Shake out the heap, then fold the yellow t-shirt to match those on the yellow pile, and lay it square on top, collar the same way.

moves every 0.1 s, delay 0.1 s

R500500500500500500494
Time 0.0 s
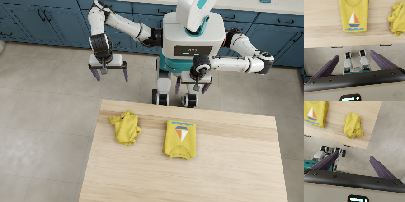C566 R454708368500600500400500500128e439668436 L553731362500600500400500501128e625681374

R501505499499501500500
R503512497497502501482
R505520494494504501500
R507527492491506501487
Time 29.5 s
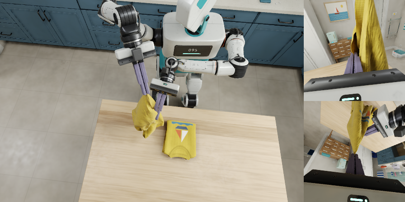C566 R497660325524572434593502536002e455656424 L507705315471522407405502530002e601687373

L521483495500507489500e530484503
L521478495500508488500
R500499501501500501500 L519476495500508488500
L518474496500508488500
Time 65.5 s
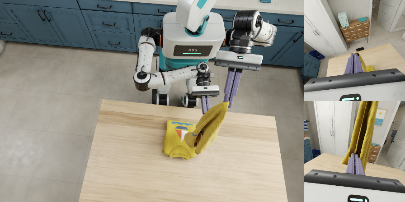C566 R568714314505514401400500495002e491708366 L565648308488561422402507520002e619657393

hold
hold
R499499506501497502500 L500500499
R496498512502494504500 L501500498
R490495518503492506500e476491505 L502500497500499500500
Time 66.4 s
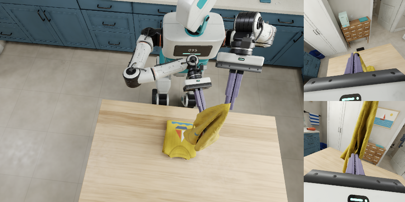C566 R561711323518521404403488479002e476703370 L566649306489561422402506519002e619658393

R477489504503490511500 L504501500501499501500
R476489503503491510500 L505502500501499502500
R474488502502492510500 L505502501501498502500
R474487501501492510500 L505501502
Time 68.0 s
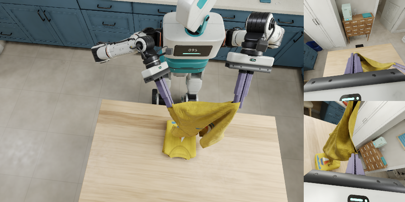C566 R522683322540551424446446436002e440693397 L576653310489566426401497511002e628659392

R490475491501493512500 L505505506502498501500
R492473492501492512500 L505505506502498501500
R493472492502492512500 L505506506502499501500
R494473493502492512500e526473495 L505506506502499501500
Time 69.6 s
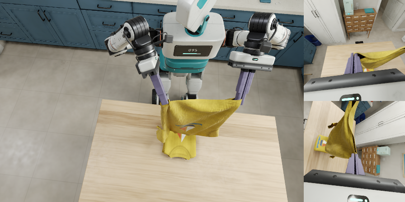C566 R515658315536569438490437423002e462672391 L580658315490571430401493507002e635660392

hold
hold
hold
hold
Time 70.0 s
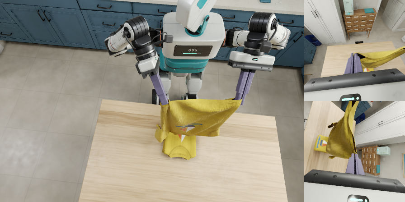C566 R515658315536569438490437423002e462672391 L580658315490571430401493507002e635660392

hold
hold
hold
hold
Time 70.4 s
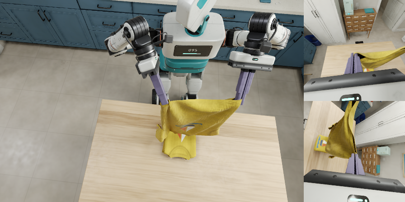C566 R515658315536569438489437423002e462672391 L580658315490571430401493507002e635660392

hold
hold
hold
hold
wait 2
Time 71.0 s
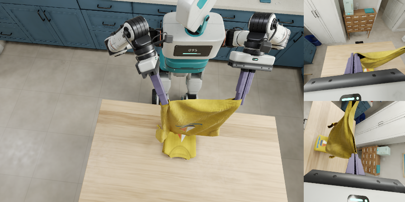C566 R515658315536569438489437423002e462672391 L580658315490571430401493507002e635660392

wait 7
B500500496
B500500489
R499500500 B500500482
B500500475
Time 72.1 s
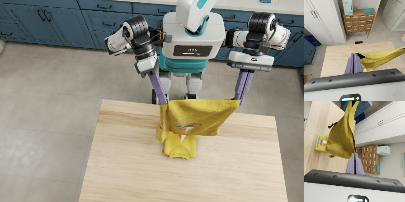C566 R513658316535569437489437424002e461672393 L579658315489571430401493508002e634660391

R499500500 L499500500 B500500469
B500500463
R499500500 L499500500 B500500457
B500500451
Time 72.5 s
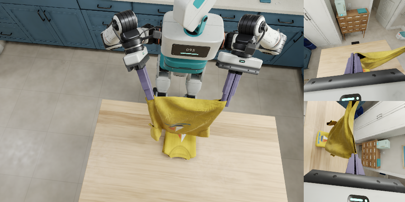C566 R500658321529569434481437425002e455672402 L565658313483571431402493518002e627660384

R499500501 B500500446
B500500441
L499499501 B500500436
B500500432
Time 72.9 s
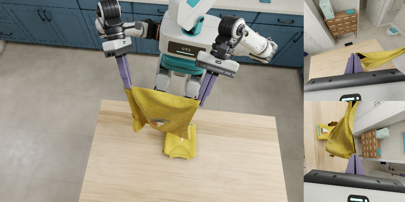C566 R481658330520569431471436428002e448672420 L545658314473571434405493531002e614660374

B500500429
L500500500 B500500425
B500500422
R499499501 B500500420
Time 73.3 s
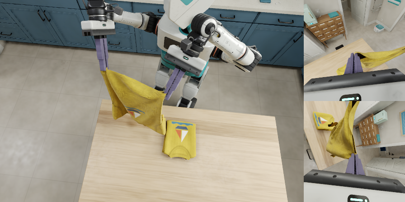C566 R453658353502569428455436437002e443673445 L511658321458571443416493553002e595660364

B500500419
L500500501500501501500 B500500418
B500500417
B500500417
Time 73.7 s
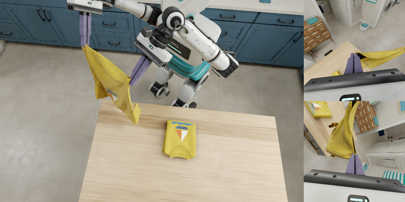C566 R431658382484569430441436451002e444672474 L479658338445570455432493573002e572660357

B500500418
B500500419
B500500420
L500499500500500500500 B500500422
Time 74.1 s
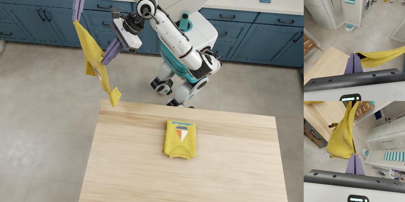C566 R417658417467569436430436467002e452672502 L452658362435570471453492588002e546661357

B500500426
B500500429
B500500432
R500500499 L500500499 B500500436
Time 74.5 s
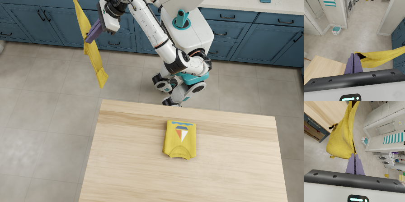C566 R412658451453569445424436484002e466672525 L433658389430571487474493596002e524660363

B500500441
B500500447
L501500499 B500500452
B500500457
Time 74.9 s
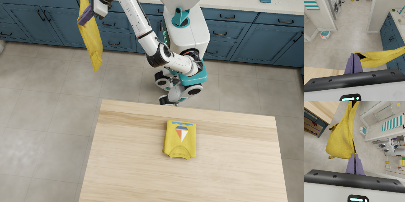C566 R413658478444569455423436498002e480672541 L423658413429571500492493599002e507660370

R500500499 B500500463
B500500470
B500500476
R500500499 L500500499 B500500482
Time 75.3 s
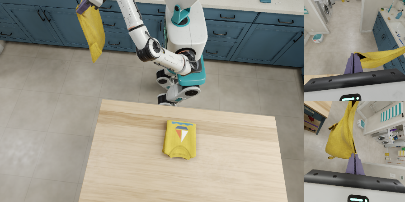C566 R417658494439569462423436508002e491672549 L419658429429570508504493600002e498661377

R500500498 L500500498 B500500489
hold
R500500499 B507500500
B518500501
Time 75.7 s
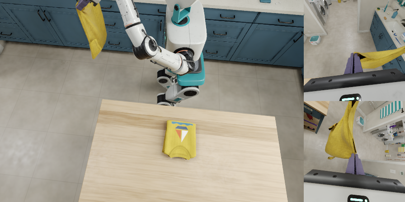C566 R418658499438569464423436510002e494672552 L418658434430570511508493599002e495661378

B532500500
L496502501 B543500500
B552500500
B558500500
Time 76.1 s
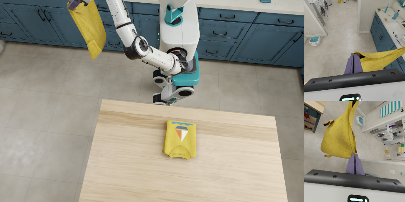C566 R406658499437569464424436510002e482672552 L406658433430570511507492599002e483661378

B562500500
B562500500
B560500500
B555500500
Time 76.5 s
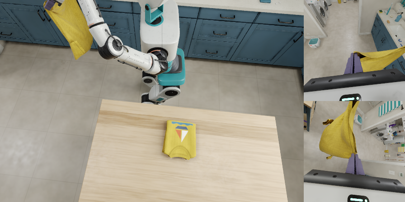C566 R379659499438569464423437510002e455672552 L379658434430570511507492599002e456661379

B547500500
B537500500
B525500500
B512500500
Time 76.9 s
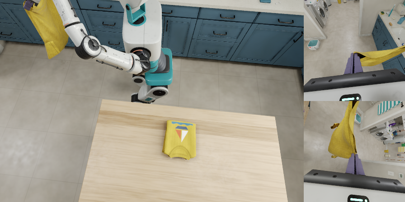C566 R357659499438570464423437510002e433672552 L357659434430571511507492599002e434661379

B503500502
B500500507
B500500514
B502500521
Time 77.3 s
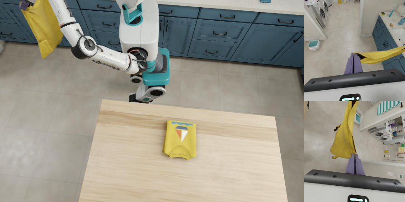C566 R354658498438569463423436510002e429672551 L355658433430570510507493600002e432661378

R499500499 B503500528
L500500499500499500500 B504500535
R500500499 B504500542
L501500499 B505500548
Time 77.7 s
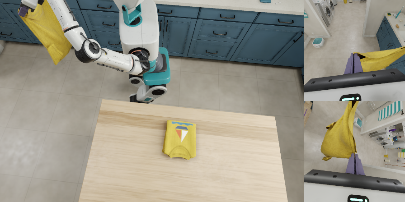C566 R350658488441569459423437504002e420672545 L355658423429570505500492600002e438661373

R500500499 B505500554
L500500499 B505500559
B506501563
B506501568
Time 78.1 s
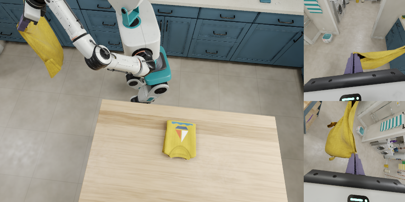C566 R345658462449569449423437491002e405672532 L361658398429570492481493598002e450661365

R500500499 L500500499 B506500572
R500500499500499500500 B507500575
B507500577
B507501580
